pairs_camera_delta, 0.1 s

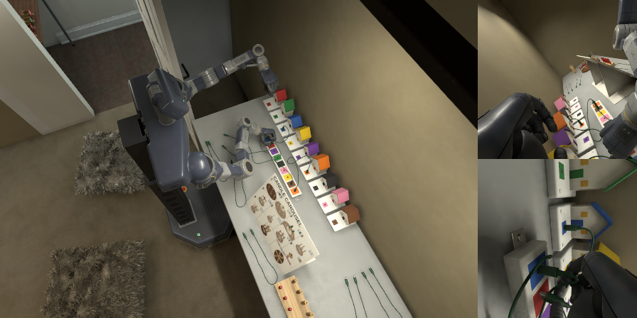R 197 -87 1783, 43 82 38, 77 -55 31, 1, tips 17 34 107, 19 56 109, 7 45 63, -10 43 56, -22 41 51. L 168 -349 1649, 21 80 56, -31 -49 81, 12, tips 18 -28 106, 18 -65 107, 7 -44 75, -10 -41 66, -21 -39 59. Base. Camera 1607, -3 -45 -89

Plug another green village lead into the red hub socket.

R: position x=-1 y=-1 z=+1 rotation rx=+1.5 ry=-0.4 rz=+0.1 grip=-1 thumb thumb_x=+1 thumb_y=+6 thumb_z=-3 index index_x=+0 index_y=-7 index_z=-4 middle middle_x=+0 middle_y=+0 middle_z=+1 ring ring_x=+0 ring_y=+0 ring_z=+0 little little_x=+1 little_y=+0 little_z=+1 | L: position x=+0 y=+0 z=+0 grip=+1 thumb thumb_x=+0 thumb_y=+1 thumb_z=+0 index index_x=+0 index_y=+0 index_z=+0 middle middle_x=+0 middle_y=+0 middle_z=-1 ring ring_x=+0 ring_y=+0 ring_z=+0 little little_x=+0 little_y=+0 little_z=+0 | base forward=+0 left=+0 turn_left=+0.0
